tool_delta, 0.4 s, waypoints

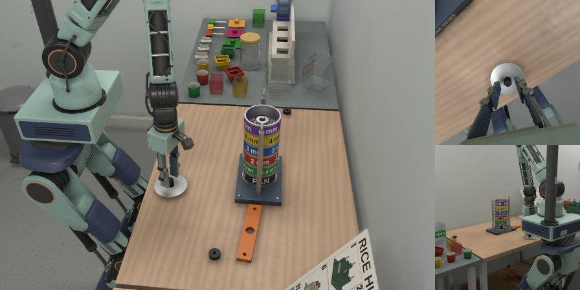R -158 885 942, -4 100 2, -45 0 -89, 39. Base. Camera 934, -1 64 77, 100 2 0

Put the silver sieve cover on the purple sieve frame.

R501500512500500500500 B500500500
